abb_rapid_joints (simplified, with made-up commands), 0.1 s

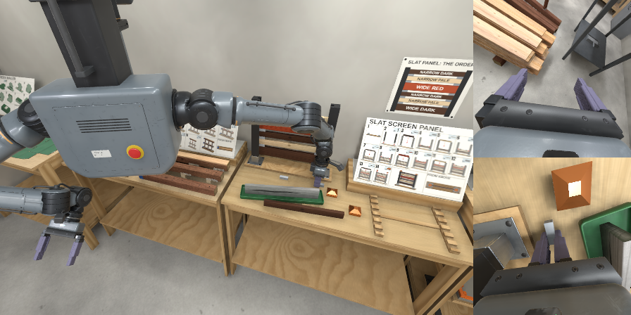R joints 0 83 -41 61 -50 13 0, 231 -743 14, 0 0 -100, -93 38 0, 14. L joints -57 55 -57 142 56 -112 18, -190 273 131, -78 22 -59, 11 97 22, 94. Torso joints 407. Base. Camera -659 -335 840, 81 -1 -58, -4 -100 -4
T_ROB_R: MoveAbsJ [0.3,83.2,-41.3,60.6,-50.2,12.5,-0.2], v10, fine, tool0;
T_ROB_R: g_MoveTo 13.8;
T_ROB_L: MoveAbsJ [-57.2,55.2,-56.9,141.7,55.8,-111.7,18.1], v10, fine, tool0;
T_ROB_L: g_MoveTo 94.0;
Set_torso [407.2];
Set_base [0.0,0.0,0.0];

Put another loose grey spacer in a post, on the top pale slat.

T_ROB_R: MoveAbsJ [-1.9,86.6,-41.1,64.1,-49.0,14.1,2.7], v150, fine, tool0;
T_ROB_R: g_MoveTo 0.0;
T_ROB_L: MoveAbsJ [-57.1,55.1,-57.0,141.7,55.6,-111.8,18.3], v10, fine, tool0;
